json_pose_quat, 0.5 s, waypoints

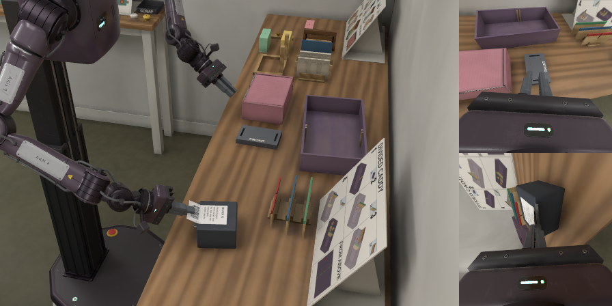R 455 -308 951, 79 41 -45, -46 -8 -88, 0. L 453 246 1020, 79 -21 -57, -26 -97 0, 13. Base. Camera 808 -1369 1984, -18 78 -60, 98 22 0
{"right": {"position": [0.455, -0.308, 0.951], "rotation": [0.465, -0.694, 0.493, -0.242], "gripper": 0.000}, "left": {"position": [0.453, 0.246, 1.020], "rotation": [0.060, 0.880, -0.114, 0.458], "gripper": 0.013}, "base": [0.000, 0.000, 0.000]}

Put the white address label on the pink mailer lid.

{"right": {"position": [0.417, -0.311, 1.036], "rotation": [0.464, -0.694, 0.495, -0.242]}, "left": {"position": [0.452, 0.246, 1.020]}}
